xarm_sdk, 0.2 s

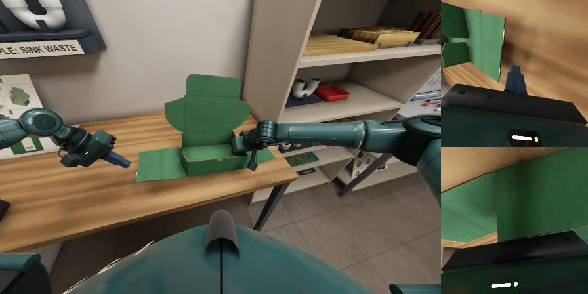R 532 -59 19, 46 34 -82, -30 93 21, 3. L 413 317 78, 13 -47 -87, -25 84 -49, 0. Base. Head 0 45. Camera 110 0 460, 71 0 -71, 1 -100 0
right.set_servo_cartesian([532.5, -59.4, 19.4, 165.7, 32.1, -169.6])
right.set_gripper_position(20)
left.set_servo_cartesian([413.0, 316.7, 77.6, -150.8, -0.2, -163.8])
left.set_gripper_position(0)
base.move(0.0, 0.0, 0.0)
head.move(0.3, 45.0)

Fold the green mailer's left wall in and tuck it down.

right.set_servo_cartesian([531.6, -56.2, 13.2, 164.5, 32.4, -170.4])
right.set_gripper_position(0)
left.set_servo_cartesian([413.6, 317.1, 77.1, -150.8, -0.2, -163.7])
base.move(0.0, -0.1, 0.0)
